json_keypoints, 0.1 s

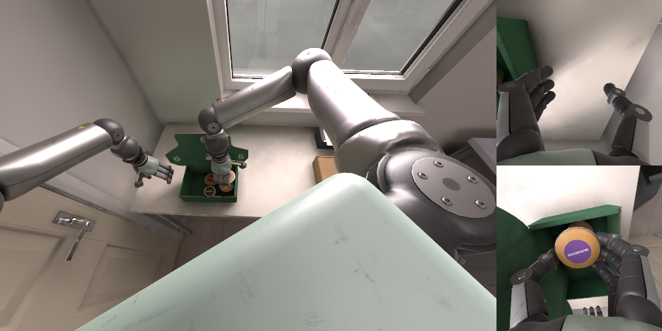R 464 -122 118, 0 0 -100, -80 60 0, 56, tips 0 -40 145, 23 32 146, 0 33 146, -23 17 147. L 625 135 95, 5 -4 -100, 54 84 -1, 79, tips 0 49 145, 23 -48 146, 0 -47 147, -23 -47 147. Base. Head -30 58. Camera 117 -35 757, 46 -27 -85, -50 -86 0
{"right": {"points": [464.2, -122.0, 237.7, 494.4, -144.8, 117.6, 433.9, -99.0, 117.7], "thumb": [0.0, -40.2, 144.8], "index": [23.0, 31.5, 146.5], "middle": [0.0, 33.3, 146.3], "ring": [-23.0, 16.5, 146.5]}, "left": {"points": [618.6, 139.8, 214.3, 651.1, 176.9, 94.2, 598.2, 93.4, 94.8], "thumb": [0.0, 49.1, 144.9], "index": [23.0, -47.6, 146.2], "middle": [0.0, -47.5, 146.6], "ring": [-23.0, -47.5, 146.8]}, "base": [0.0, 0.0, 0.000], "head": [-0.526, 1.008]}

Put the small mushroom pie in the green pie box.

{"right": {"points": [490.8, -74.8, 238.2, 515.9, -91.7, 118.1, 466.0, -56.8, 118.2], "thumb": [0.0, -33.8, 144.8], "index": [23.0, 26.5, 145.6], "middle": [0.0, 29.3, 146.3], "ring": [-23.0, 14.5, 145.6]}, "left": {"points": [618.7, 140.1, 213.9, 651.2, 177.4, 93.8, 597.9, 93.4, 94.4], "thumb": [0.0, 49.2, 144.8], "index": [23.0, -48.0, 146.2], "middle": [0.0, -47.8, 146.6], "ring": [-23.0, -47.8, 146.8]}}
